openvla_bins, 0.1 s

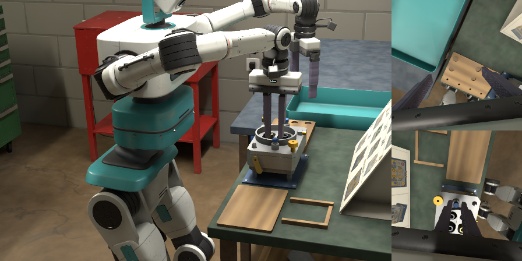R 209 6 1669, 3 92 38, -95 -9 31, 22. L 341 -137 1998, 4 92 38, 26 36 -90, 128. Base. Camera 794, -4 -92 -38

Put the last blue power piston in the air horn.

119 125 118 128 128 128 124 128 128 128 128 128 128 254 128 128 128
